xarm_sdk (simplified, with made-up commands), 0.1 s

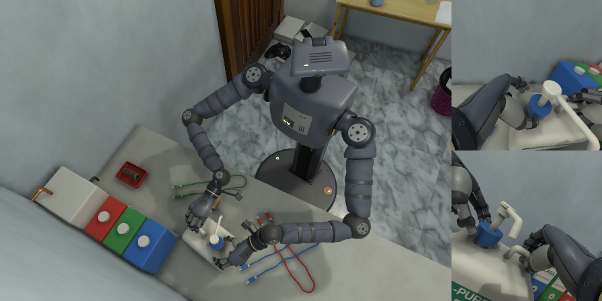R 667 -77 965, 68 7 -73, 73 8 68, 9, tips 15 33 124, 21 57 125, 3 56 125, -12 56 121, -28 56 109. L 670 46 959, 19 -75 -64, -97 -24 0, 68, tips 14 -5 124, 24 -88 126, 6 -88 125, -10 -41 67, -21 -39 60. Base. Camera 750 312 2147, -31 -39 -87, -63 76 -11
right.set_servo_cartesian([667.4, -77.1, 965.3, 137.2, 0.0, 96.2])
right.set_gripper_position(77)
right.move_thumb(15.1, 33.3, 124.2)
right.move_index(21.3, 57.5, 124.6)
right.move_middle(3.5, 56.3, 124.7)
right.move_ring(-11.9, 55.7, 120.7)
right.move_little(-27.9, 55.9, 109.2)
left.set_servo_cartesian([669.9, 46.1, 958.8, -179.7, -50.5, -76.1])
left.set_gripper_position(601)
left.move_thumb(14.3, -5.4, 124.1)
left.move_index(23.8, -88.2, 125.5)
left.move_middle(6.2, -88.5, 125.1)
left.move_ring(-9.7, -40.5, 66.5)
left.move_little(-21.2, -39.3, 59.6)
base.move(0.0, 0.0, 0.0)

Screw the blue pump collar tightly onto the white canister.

right.set_servo_cartesian([666.0, -75.8, 967.3, 137.1, 0.1, 96.3])
right.set_gripper_position(0)
right.move_thumb(15.2, 61.4, 112.2)
right.move_index(20.5, 47.6, 120.8)
right.move_middle(4.7, 49.4, 121.9)
right.move_ring(-11.8, 50.9, 118.0)
right.move_little(-27.8, 55.9, 109.2)
left.set_servo_cartesian([640.0, 42.8, 958.6, -179.7, -50.5, -76.2])
left.set_gripper_position(576)
left.move_thumb(14.3, -7.4, 124.1)
left.move_index(23.9, -88.3, 125.5)
left.move_middle(6.1, -88.5, 125.1)
left.move_ring(-9.8, -40.6, 66.7)
left.move_little(-21.7, -39.4, 59.1)
